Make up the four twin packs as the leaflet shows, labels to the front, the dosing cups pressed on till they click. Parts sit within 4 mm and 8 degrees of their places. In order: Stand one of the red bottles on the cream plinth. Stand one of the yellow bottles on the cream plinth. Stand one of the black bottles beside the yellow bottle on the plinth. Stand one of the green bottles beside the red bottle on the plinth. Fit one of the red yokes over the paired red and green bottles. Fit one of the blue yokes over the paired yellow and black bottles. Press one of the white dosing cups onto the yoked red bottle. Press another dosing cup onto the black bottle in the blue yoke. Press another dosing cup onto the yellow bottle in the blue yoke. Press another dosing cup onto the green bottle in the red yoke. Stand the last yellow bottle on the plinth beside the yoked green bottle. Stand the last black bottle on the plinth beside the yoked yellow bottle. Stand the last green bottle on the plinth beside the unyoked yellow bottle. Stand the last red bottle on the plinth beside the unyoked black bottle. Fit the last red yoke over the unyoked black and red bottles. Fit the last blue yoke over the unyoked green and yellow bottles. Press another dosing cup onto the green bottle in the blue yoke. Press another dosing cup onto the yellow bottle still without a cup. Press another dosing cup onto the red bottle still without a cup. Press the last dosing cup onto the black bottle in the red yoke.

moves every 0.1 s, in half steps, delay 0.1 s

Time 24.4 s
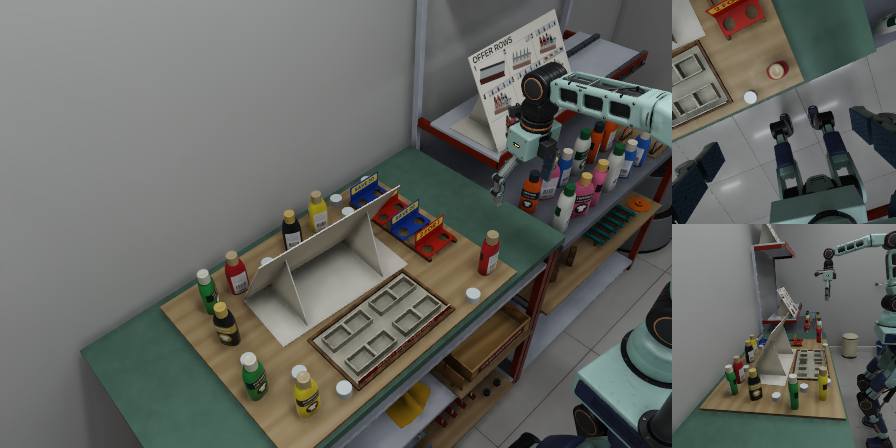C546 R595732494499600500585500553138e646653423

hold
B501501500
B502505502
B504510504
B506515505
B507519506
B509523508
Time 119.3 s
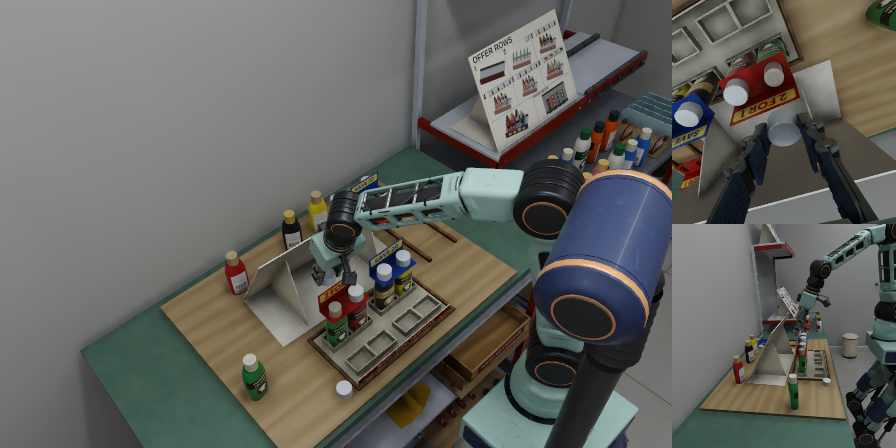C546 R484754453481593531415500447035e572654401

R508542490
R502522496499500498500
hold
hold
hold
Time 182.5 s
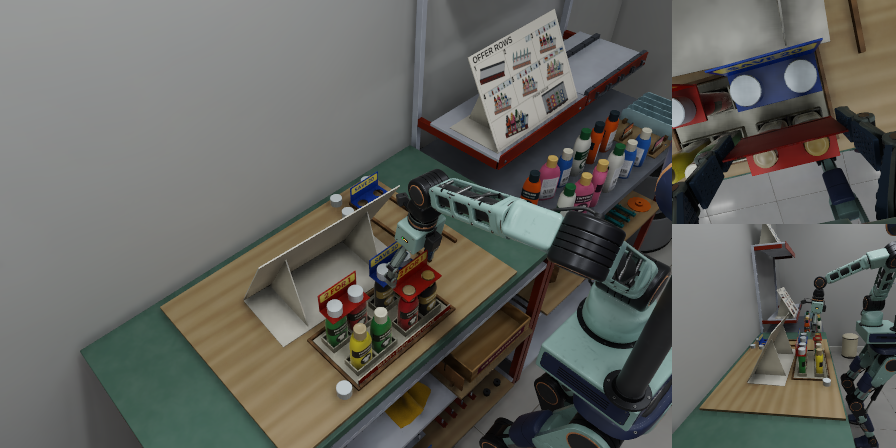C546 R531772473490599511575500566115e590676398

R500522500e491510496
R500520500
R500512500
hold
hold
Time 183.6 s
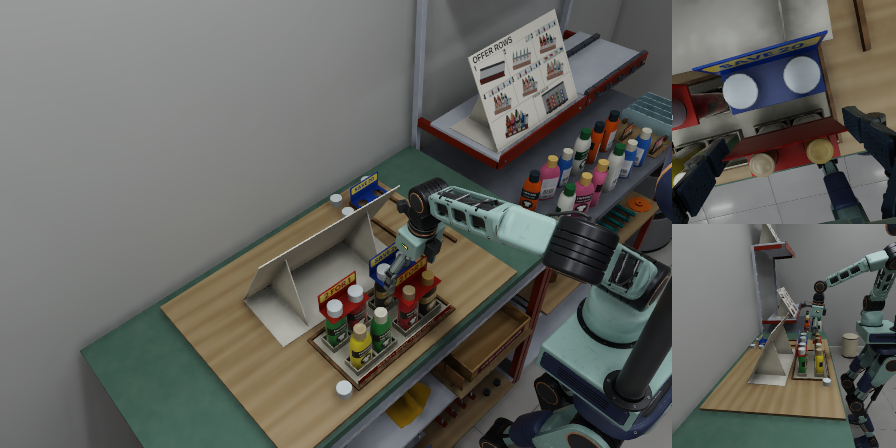C546 R531777473489599512575500566127e588678398

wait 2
Re508486514
Re522464536
Re530452554
R500500500e533452559
Re532458560
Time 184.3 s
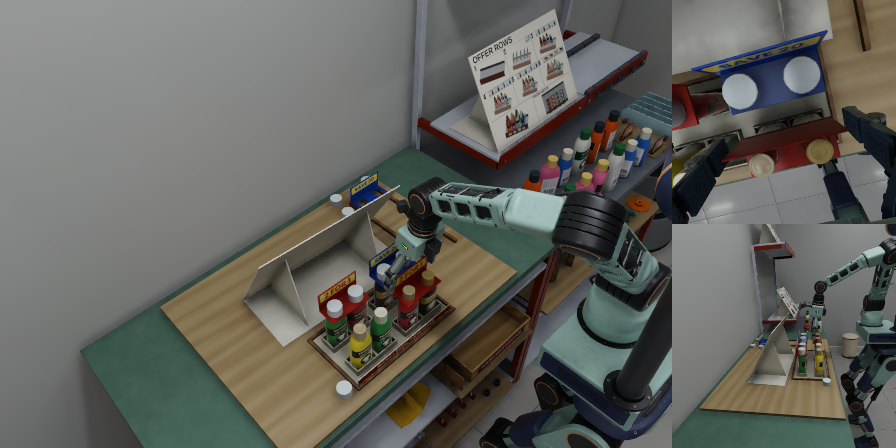C546 R531777473489599512575500566127e592672404

R500500500e528464558
Re527468556
Re523474554
Re521480550
R500500500e520484549
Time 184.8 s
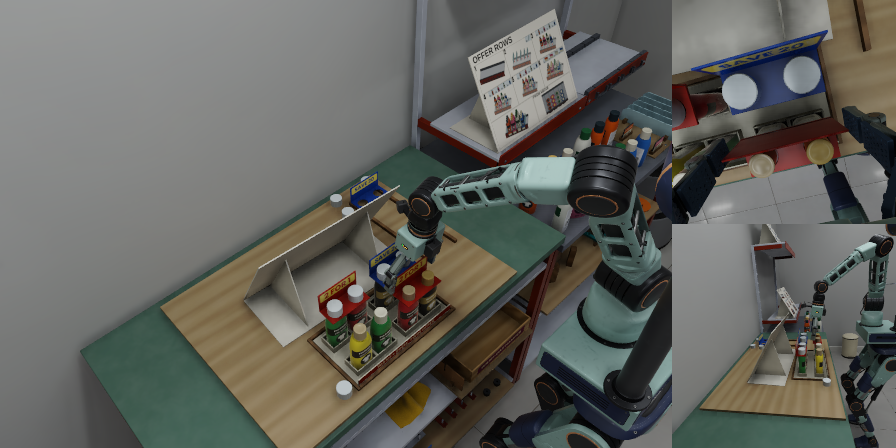C546 R531777473489599512575500566127e599662420

Re518486545
Re513490537
hold
hold
hold
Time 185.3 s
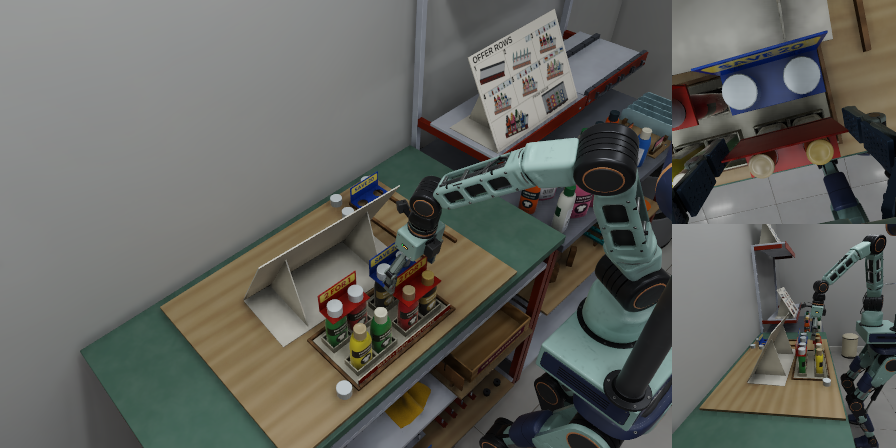C546 R531777473489599512575500566127e603659429

R502476499
R501452502
R491436524502498503500
R480436552506496506507
R474434569509496507500
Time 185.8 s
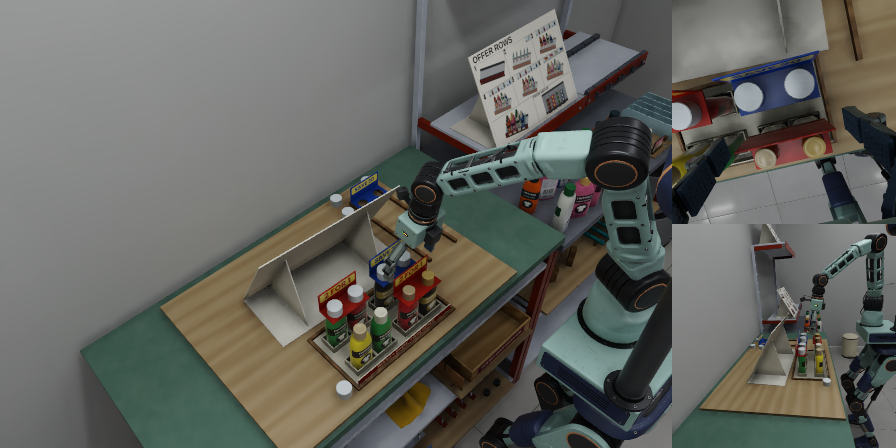C546 R530766476487598513574501567127e607657430

R474434577510498508500
R475434583511498510500
R478438583510498508500
R481440589510500508500
R483448592511502510500
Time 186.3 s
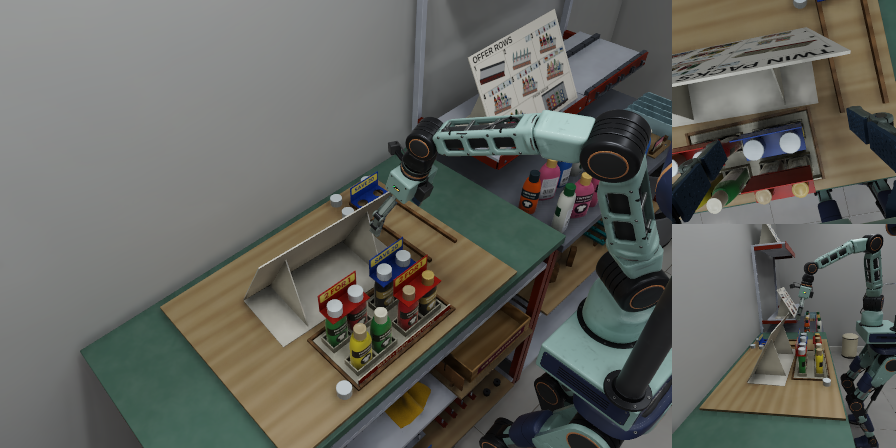C546 R523748498480596521573501569134e608657435

R488462596510502508500
R487474603510502508500
R486500602510502508500
R487524599509502507500
R488544593506500506500e451532539
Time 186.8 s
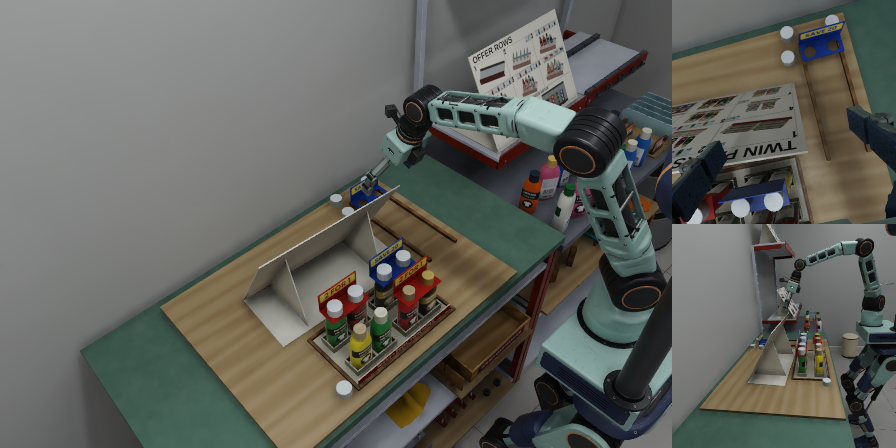C546 R520742524474592528574500567134e601660442

R488560589505500504500
R488568584505502504500
R487572580505502504500
R488572577506500506500
R490570576506500506500
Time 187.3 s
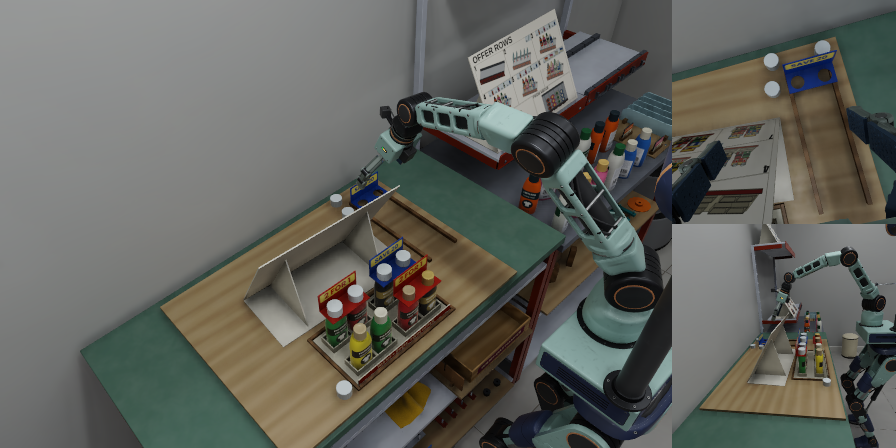C546 R516759548471590532574500567134e587671456

R492570580505502504500
R488570582505502504500
R487572580506500506500
R487572575506500506500
R485570568
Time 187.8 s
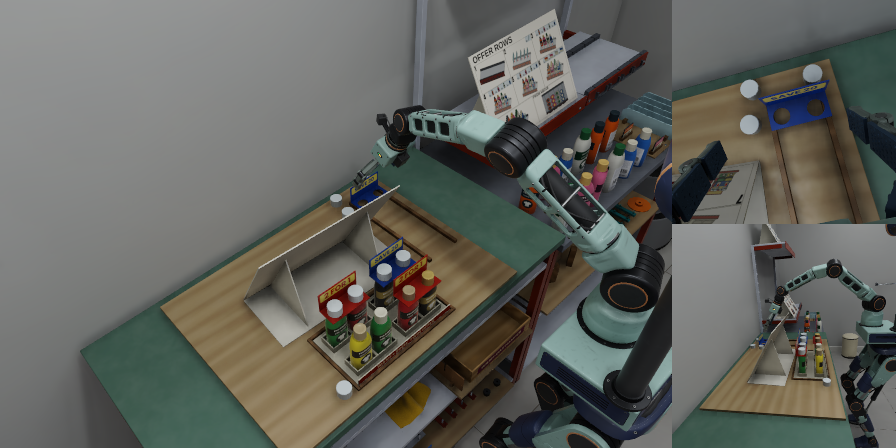C546 R514778569468588535575500566134e580685473

R481566554502500503500
R483552538502500503500
R487534522
R490516506
hold
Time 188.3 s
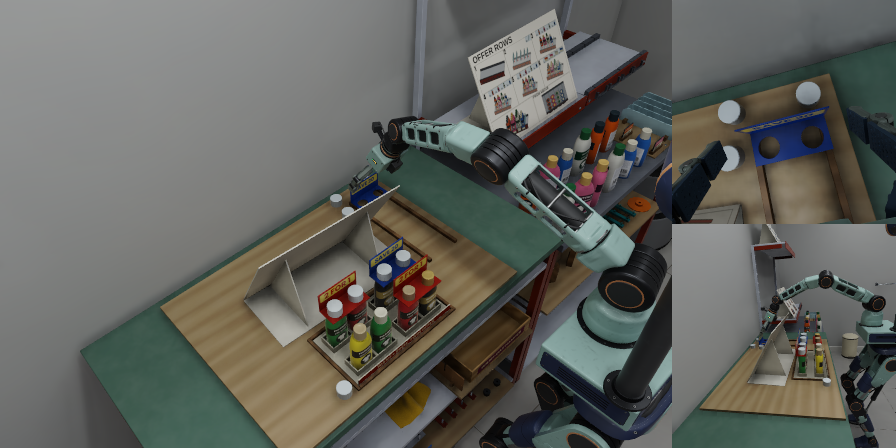C546 R510791581467587536575501566134e577700485

hold
hold
hold
R494514506
R491528512
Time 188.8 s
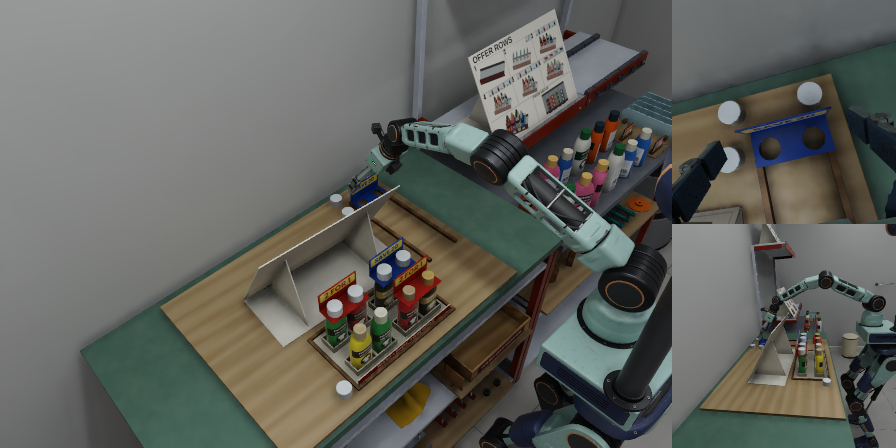C546 R509792581466587537575501566134e576700485

R486538515
R486536515
R488530512503500501500
R492522510
R494512506
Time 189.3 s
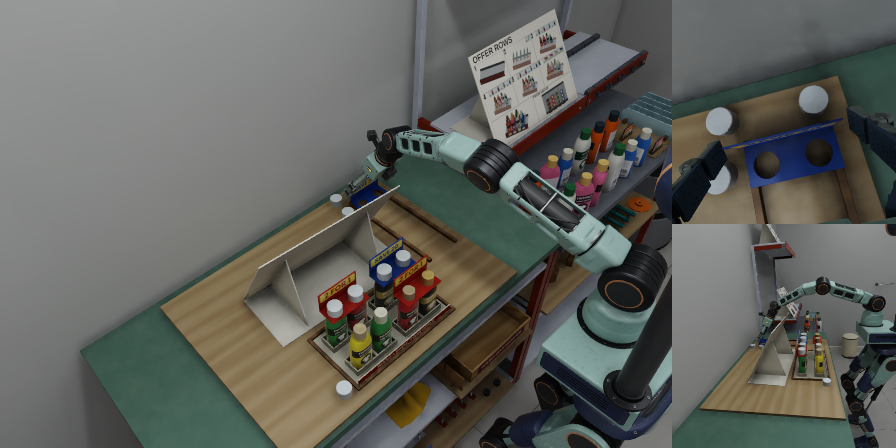C546 R506801585467587537575500566134e574709489

hold
hold
hold
R500500500500500500477
hold
hold
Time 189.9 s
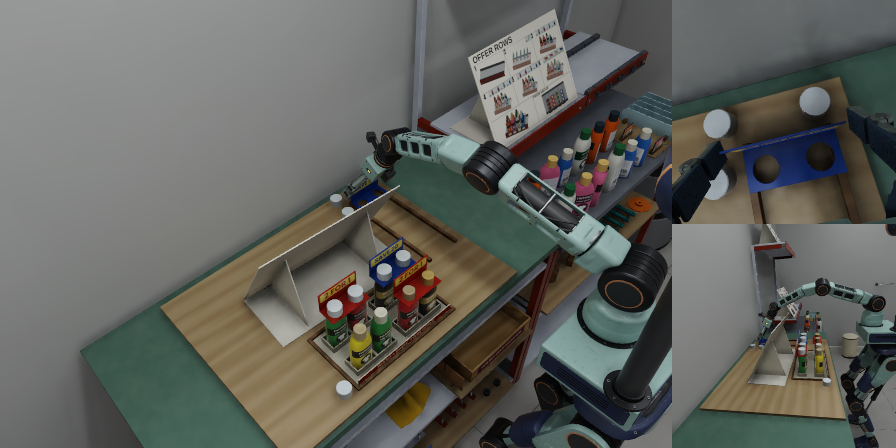C546 R506802585466586538575500566134e574711490

hold
hold
hold
R499486498500500500494
R500462496
R499432482e498460473
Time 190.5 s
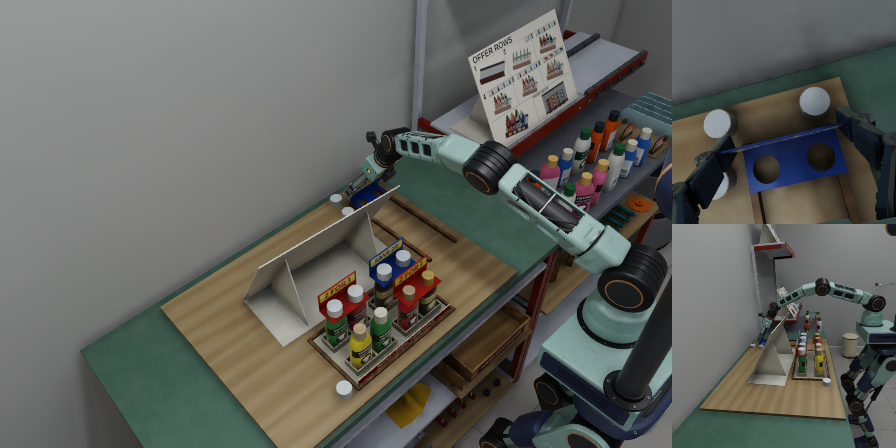C546 R506801585466586538575500566115e574710489

R496412458497502499500
R490402436
R490406422
R491412415499502498500
R489414411
